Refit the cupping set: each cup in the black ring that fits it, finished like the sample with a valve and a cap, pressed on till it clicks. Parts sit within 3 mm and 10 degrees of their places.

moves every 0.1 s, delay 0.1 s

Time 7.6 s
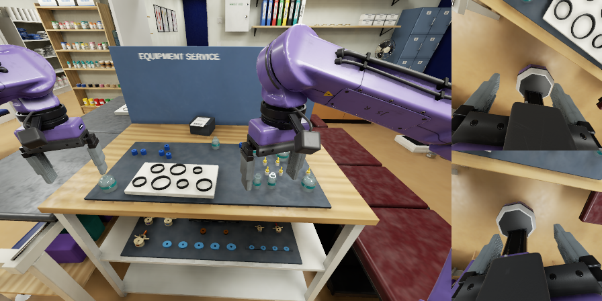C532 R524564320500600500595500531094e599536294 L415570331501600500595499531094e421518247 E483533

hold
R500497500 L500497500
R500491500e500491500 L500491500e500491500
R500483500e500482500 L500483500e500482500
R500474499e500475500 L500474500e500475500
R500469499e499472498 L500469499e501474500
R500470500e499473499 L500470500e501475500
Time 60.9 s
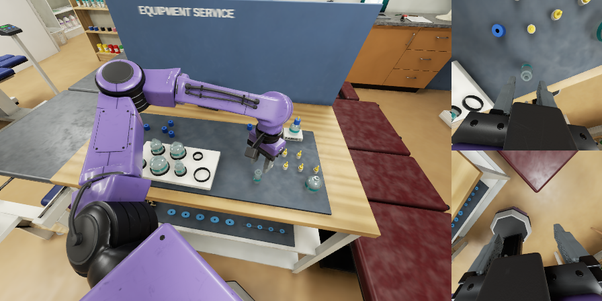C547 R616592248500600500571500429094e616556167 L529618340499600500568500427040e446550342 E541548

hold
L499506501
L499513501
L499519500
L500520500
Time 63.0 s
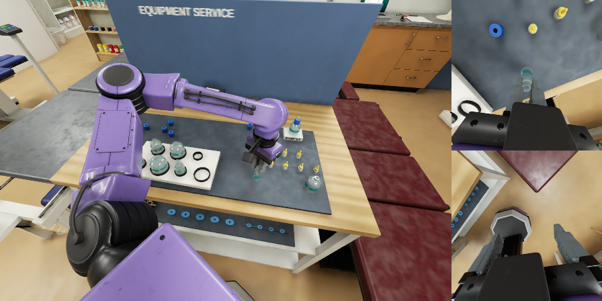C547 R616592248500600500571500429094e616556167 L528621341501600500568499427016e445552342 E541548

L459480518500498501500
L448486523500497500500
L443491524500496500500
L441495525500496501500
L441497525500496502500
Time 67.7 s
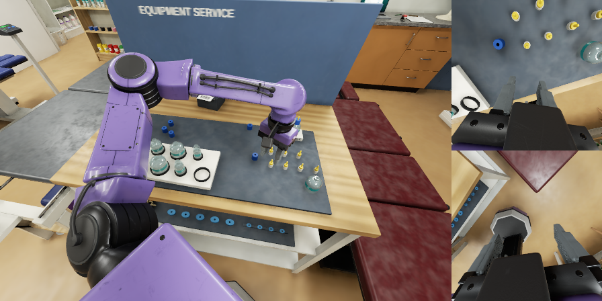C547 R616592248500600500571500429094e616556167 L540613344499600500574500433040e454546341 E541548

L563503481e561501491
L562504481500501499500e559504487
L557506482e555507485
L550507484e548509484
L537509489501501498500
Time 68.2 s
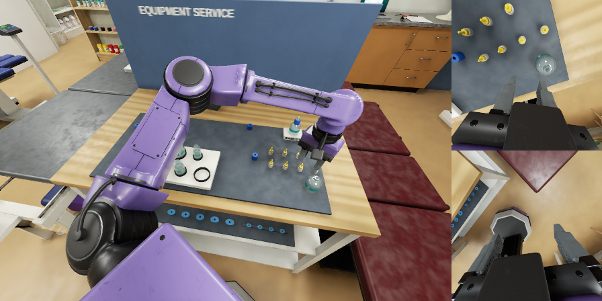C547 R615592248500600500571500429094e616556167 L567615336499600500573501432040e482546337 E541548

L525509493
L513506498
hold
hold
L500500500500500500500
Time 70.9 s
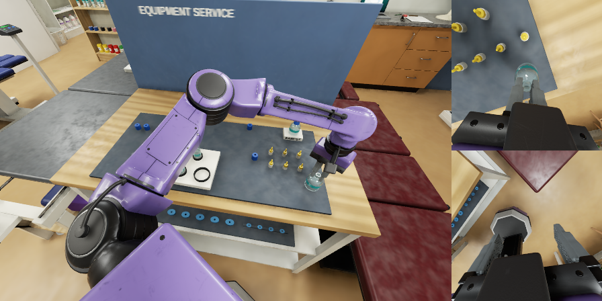C547 R615592248500600500571500429094e616556167 L575621334500600501573500431016e492551334 E541548

L454479504e455483513
L442487506499498501500e444488516
L437492507499498501500e440493514
L435496507499498501500e438496510
L435497506499498501500e436500506
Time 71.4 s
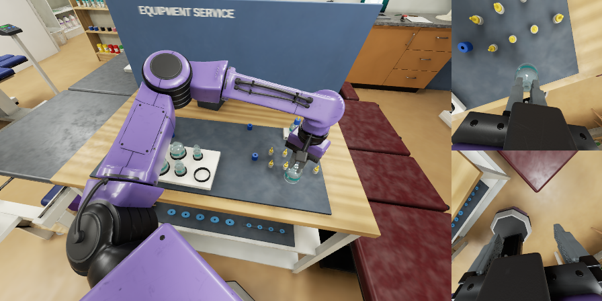C547 R616592248500600500571500429094e617556167 L553613336501600500574499433016e473544339 E541548

L435498506500498501500e436504503
L435498506500498501500e435509499
L434499506500498501500e435514495
L434499507499498502500e435520491
L434498507499498502500e436528487
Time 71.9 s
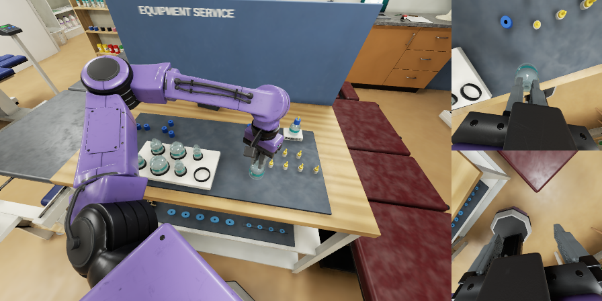C547 R616592248500600500571500429094e616556167 L523612339502600501576499435016e442547340 E541548

L435498507499498502500
L435499506500498501500
L436500506500498501500
L440502505
L447504505500499502500
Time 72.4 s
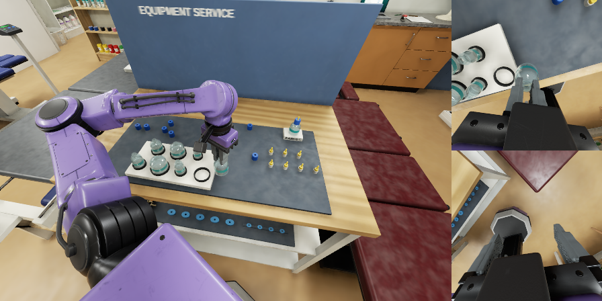C547 R616592248500600500571500429094e617556167 L494611342502600500578499438016e413565331 E541548

L461506504500499502500
L474507503
L487506501
hold
hold
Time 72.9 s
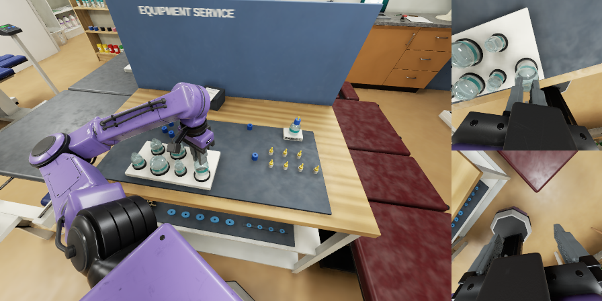C547 R616592248500600500571500429094e616556167 L480614343500600500579500438016e403583321 E541548

hold
L500505500
L499511500
L499516500
L499516500
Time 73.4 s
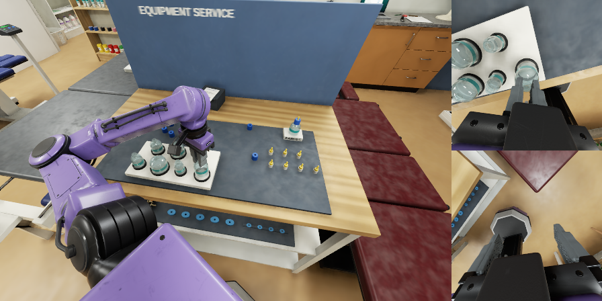C547 R616592248500600500571500429094e616556167 L480616343500600500579500438016e402583320 E541548

L500513500
L500509500
hold
hold
hold
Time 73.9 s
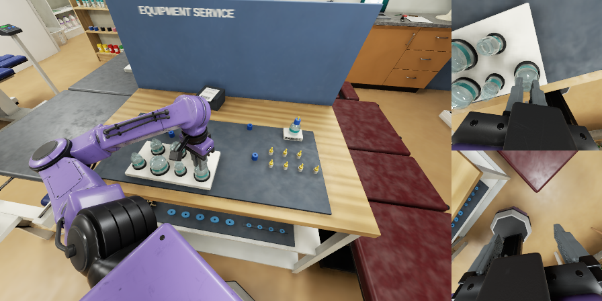C547 R616592248500600500571500429094e616556167 L480621343500600500579500438016e402586319 E541548

L500501500500500500518
hold
hold
hold
L500494500
L500485500
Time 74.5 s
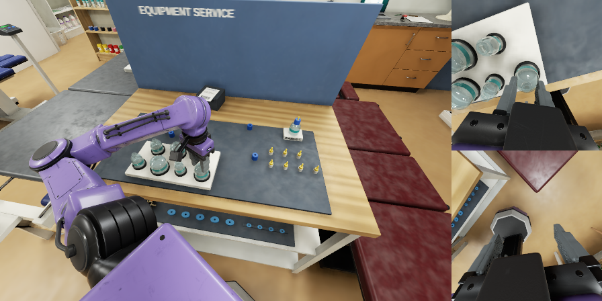C547 R616592248500600500571500429094e616556167 L480621343500600500579500438034e402586319 E541548

L502478500
L506477501
L516482504
L530490507
L544498510500499500500
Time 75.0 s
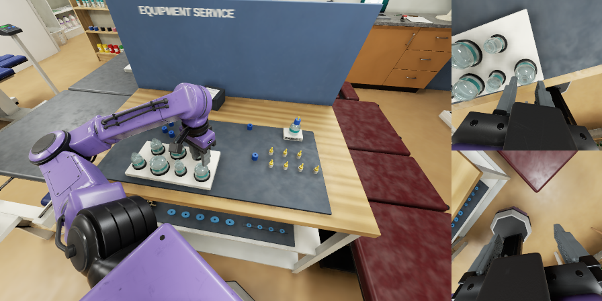C547 R616592248500600500571500429094e617556167 L482613343500600500579500438034e404580323 E541548

L554504512
L558507513
L560510513500499499500
L560511513e558467521
L560511513e559477518
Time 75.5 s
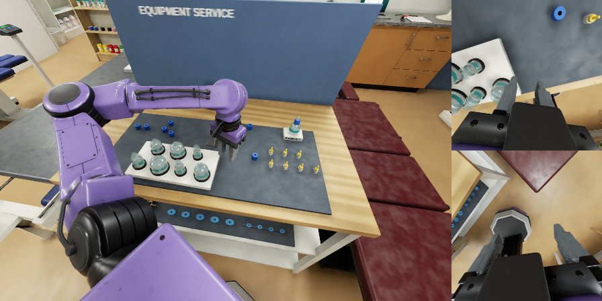C547 R616592248500600500571500429094e616556167 L505614348499600500580501439034e423556335 E541548

L560511513e560486515
L560512513500499498500e561492512
L557513512e558497508
L552514511e552502505
L541513509e542505503
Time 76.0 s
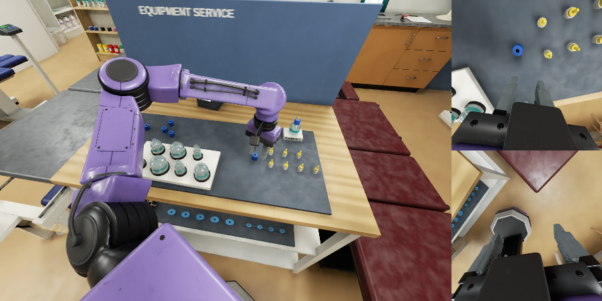C547 R616592248500600500571500429094e616556167 L532620354499600499580500441034e451548342 E541548

L528513507501500499500
L515510504
L507505502
L502502501
hold
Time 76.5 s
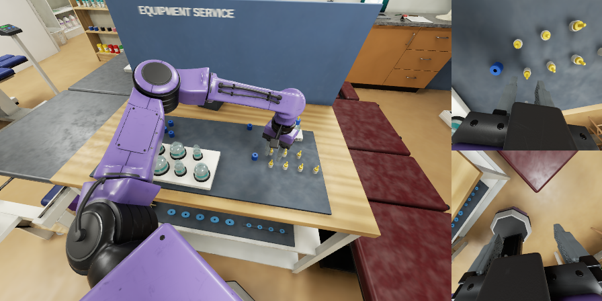C547 R616592248500600500571500429094e616556167 L544625357500600500581500441034e464550343 E541548

hold
hold
L500507500
L499515500
L499523500
L500524500
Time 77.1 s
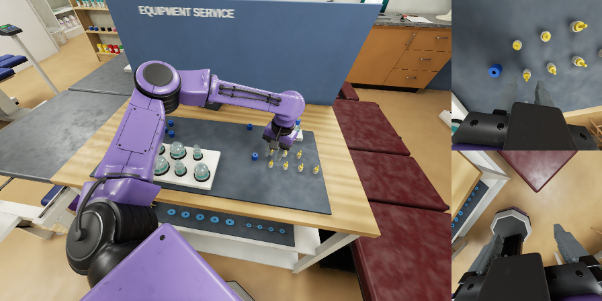C547 R616592248500600500571500429094e616556167 L544627357500600500581500441034e464551343 E541548

L500521500e502511503
L500515500
L500508500
hold
L500501500
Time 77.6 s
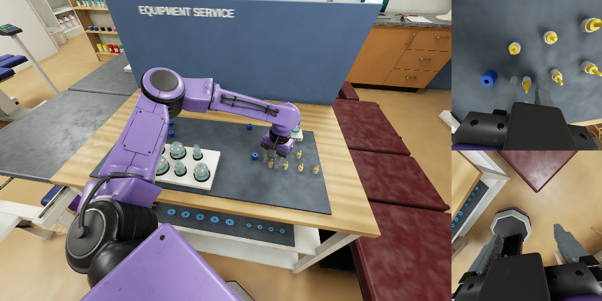C547 R616592248500600500571500429094e616556167 L544635357500600500581500441034e465555344 E541548

hold
hold
L500500500500500500475
hold
hold
hold
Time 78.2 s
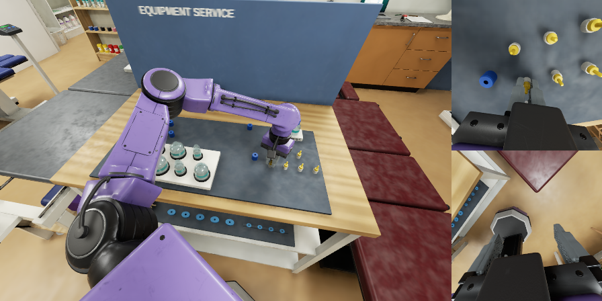C547 R616592248500600500571500429094e616556167 L544636357500600500581500441013e465555344 E541548

L499496500
L499489500500499500496
L497478500
L493466500
L480462501e474486497
L462463502e458490497
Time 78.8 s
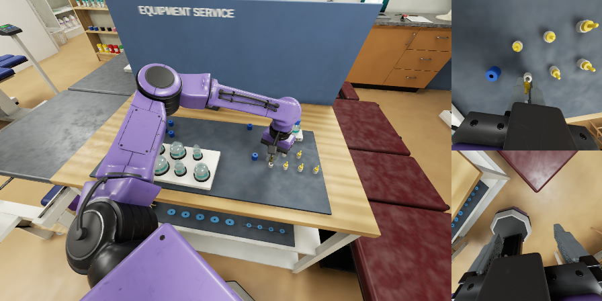C547 R616592248500600500571500429094e616556167 L543629357500600500581500441013e463551343 E541548

L446472503
L437480503
L433487502
L433491501e435519486
L433494501e437529483
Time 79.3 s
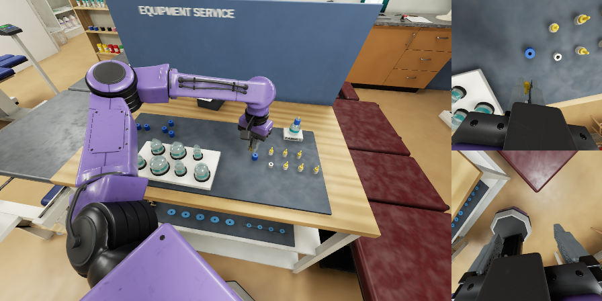C547 R616592248500600500571500429094e617556167 L521617358501600500581499441013e439550340 E541548

L432495501
L432495500
L432495499500499501500
L433495498
L433495498
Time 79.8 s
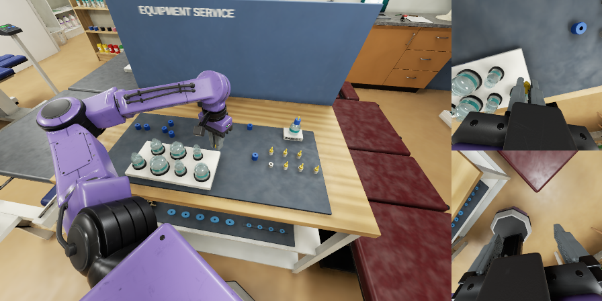C547 R616592248500600500571500429094e617556167 L490613358502600501581499442013e411568330 E541548

L433495498
L433495498e477538461
L432495497e477521458
L431494497499499502500e475506455
L431494496e476498454
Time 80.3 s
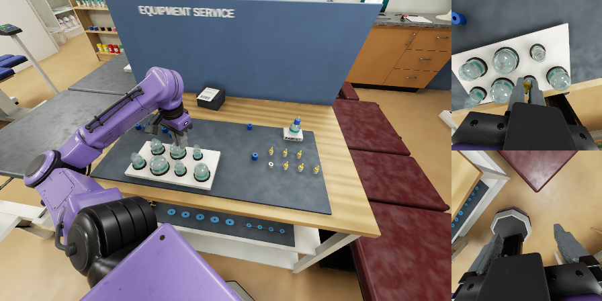C547 R616592248500600500571500429094e616556167 L460611357502600501581499442013e398591312 E541548

L432495496e478494453
L434496495e482492455
L439498495e486489459
L449501495e490490466
L463504497e493493474
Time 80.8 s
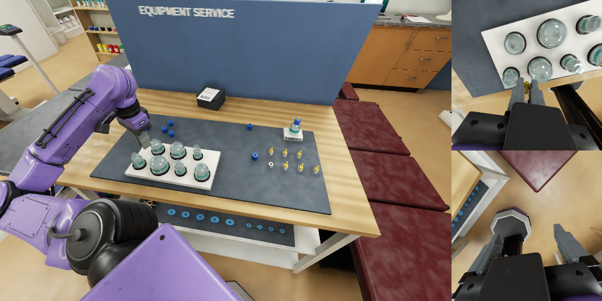C547 R616592248500600500571500429094e617556167 L431609355501600500582499442013e389589291 E541548

L478505498e497495486
Le498498492
hold
L500500500
hold
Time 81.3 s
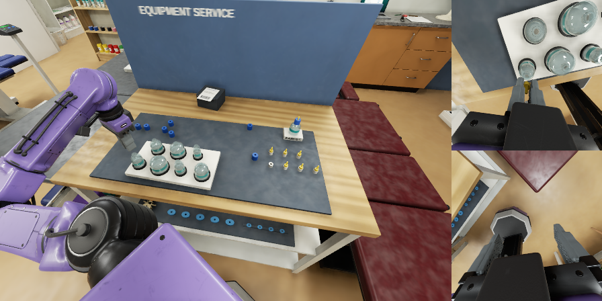C547 R616592248500600500571500429094e616556167 L421610354501600500582500443013e387587284 E541548

hold
L500506500
L500512500e500502496
L500517500
L499516500
L500513499
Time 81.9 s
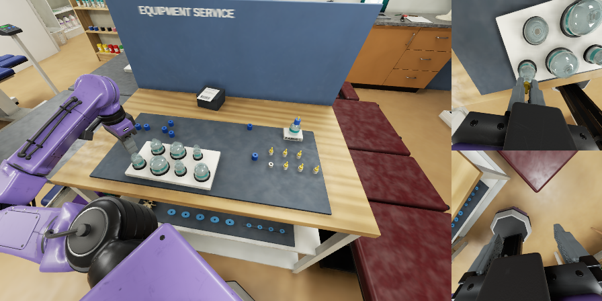C547 R616592248500600500571500429094e616556167 L420615354501600500582500443013e387588283 E541548

L500509499
L501505500
hold
L500501500
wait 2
L500500500500500501522
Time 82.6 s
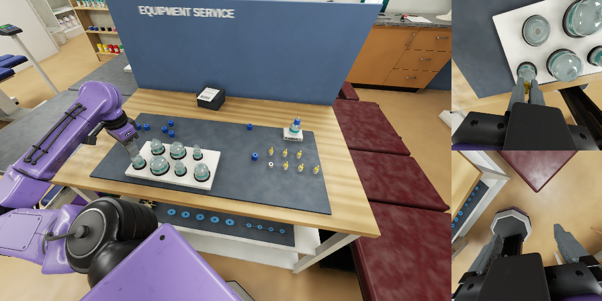C547 R616592248500600500571500429094e616556167 L421618354501600500582500443013e388591282 E541548

hold
hold
hold
L500498500
L500490500
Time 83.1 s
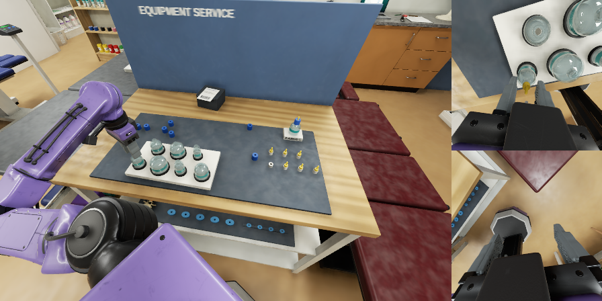C547 R616592248500600500571500429094e616556167 L421618354500600500582500443035e387591282 E541548

L501481500
L505476500
L512478501
L526484504
L541490507500499499500
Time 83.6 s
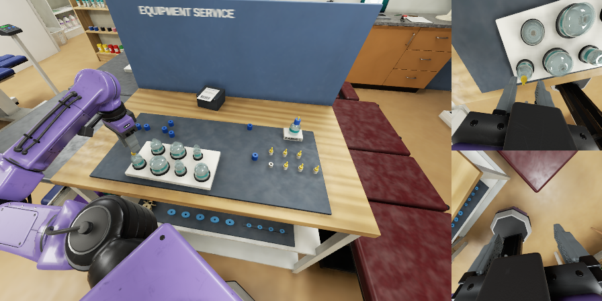C547 R616592248500600500571500429094e617556167 L423610354500600500582500443035e387585284 E541548

L554497509e508490537
L561501509
L564504509500500500500
L564504509
L564505509500499500500
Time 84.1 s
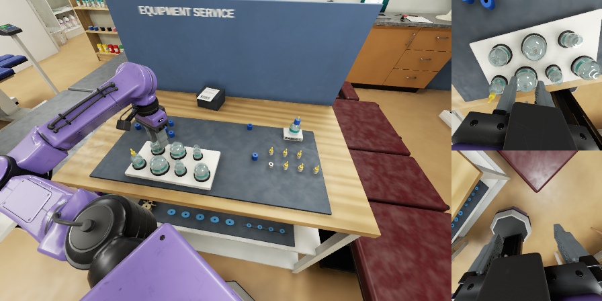C547 R616592248500600500571500429094e616556167 L448609358500600500583500444035e390579300 E541548

L564505509
L565505509501499499500
L565505509501499499500
L565505509
L564505510
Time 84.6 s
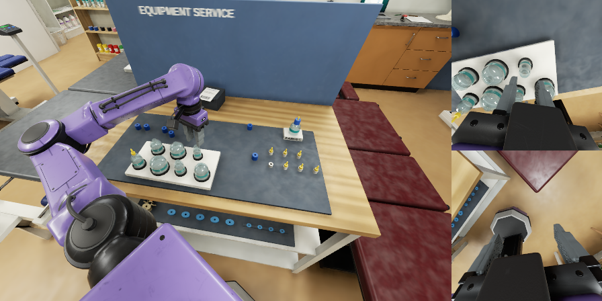C547 R616592248500600500571500429094e616556167 L477612363499600500583500445035e403574322 E541548

L564505510501499499500
L564505510
L565504510501499499500
L565504510
L565504510e557498521
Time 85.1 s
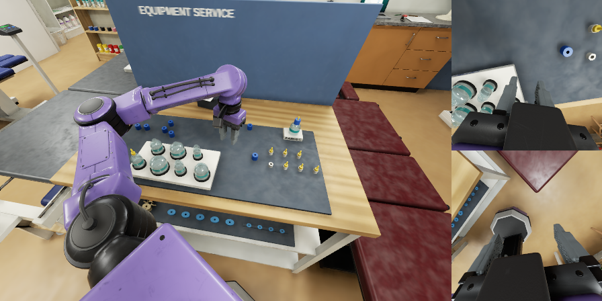C547 R616592248500600500571500429094e616556167 L506614367499600500584500446035e425570339 E541548

L564506510501499499500
L564508509
L562510510
L557514509
L548517508e549509500
